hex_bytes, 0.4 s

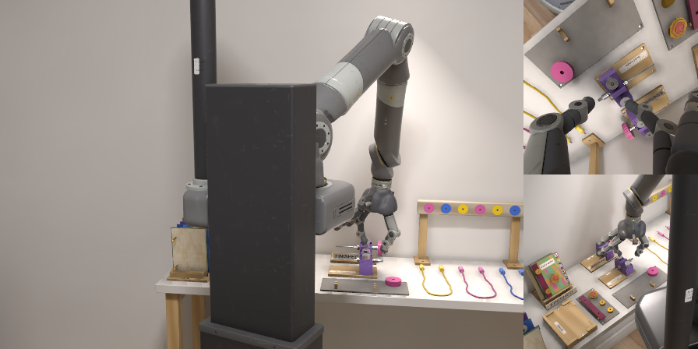R 340 519 1785, -7 99 13, -68 -14 72, 52, tips 0 -40 176, 30 125 157, 0 36 179, -30 125 157. Base. Camera 621, 0 17 99, 100 1 0

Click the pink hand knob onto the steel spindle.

91256F7D86BF64F29EA9F80080E800800800800800800800800800800800800800
